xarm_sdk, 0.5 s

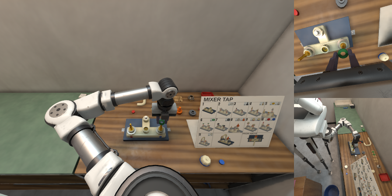R 588 3 952, 0 0 -100, 20 -98 0, 31. Base. Head 11 45. Camera 250 16 1448, 70 14 -70, 20 -98 0
arm.set_servo_cartesian([588.3, 3.5, 952.2, 179.9, -0.1, 11.7])
arm.set_gripper_position(243)
base.move(0.0, 0.0, 0.0)
head.move(11.3, 44.6)

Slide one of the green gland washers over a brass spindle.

arm.set_servo_cartesian([588.4, 3.1, 929.9, 179.9, -0.1, 11.7])
arm.set_gripper_position(0)
head.move(11.4, 44.6)
